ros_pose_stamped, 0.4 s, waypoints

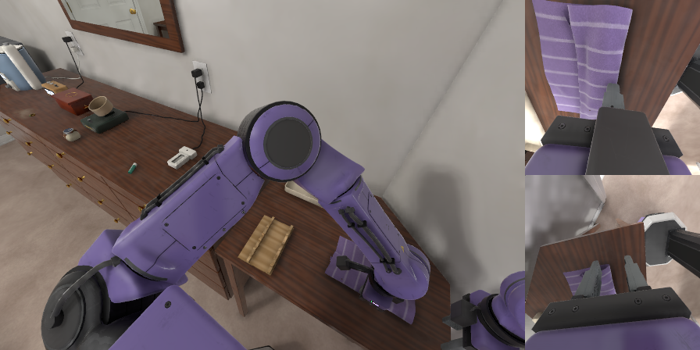R 401 -225 91, 0 0 -100, -100 -4 0, 43. L 416 -70 29, 14 1 -99, -99 0 -14, 0. Base. Camera 117 46 631, 58 41 -71, 57 -82 0
right_pose: {position: {x: 0.4012, y: -0.2247, z: 0.0914}, orientation: {x: 0.720, y: -0.694, z: 0.000, w: 0.001}}
right_gripper: {position: 0.0426}
left_pose: {position: {x: 0.4163, y: -0.0697, z: 0.0287}, orientation: {x: -0.707, y: 0.704, z: -0.048, w: 0.052}}
left_gripper: {position: 0.0000}
base: {forward: 0.0000, left: 0.0000, turn_left: 0.000}

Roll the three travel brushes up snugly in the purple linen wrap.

right_pose: {position: {x: 0.4012, y: -0.2247, z: 0.0913}, orientation: {x: 0.720, y: -0.694, z: 0.000, w: 0.001}}
left_pose: {position: {x: 0.4644, y: -0.0691, z: 0.0266}, orientation: {x: -0.706, y: 0.704, z: -0.048, w: 0.052}}
